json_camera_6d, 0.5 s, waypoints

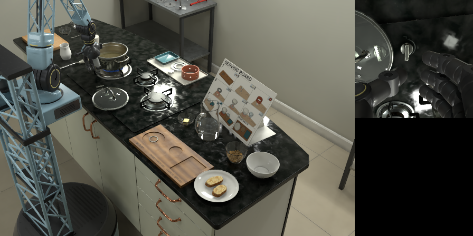R -474 -286 2427, 5 73 68, -50 -57 65, 20, tips 0 -23 175, 30 21 178, 0 21 178, -30 21 178. Base. Camera 1367, 0 -80 -60
{"arm": {"position": [-0.474, -0.286, 2.427], "rotation": [-0.862, 0.379, -0.336, -0.504, -0.572, 0.647], "gripper": 0.020, "thumb": [0.000, -0.023, 0.175], "index": [0.030, 0.021, 0.178], "middle": [0.000, 0.021, 0.178], "ring": [-0.030, 0.021, 0.178]}, "base": [0.000, 0.000, 0.000]}

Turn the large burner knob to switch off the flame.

{"arm": {"position": [-0.479, -0.215, 2.466], "rotation": [-0.869, 0.299, -0.394, -0.495, -0.522, 0.695], "gripper": 0.020, "thumb": [0.000, -0.023, 0.176], "index": [0.030, 0.020, 0.178], "middle": [0.000, 0.020, 0.178], "ring": [-0.030, 0.020, 0.178]}, "base": [0.000, 0.000, 0.000]}
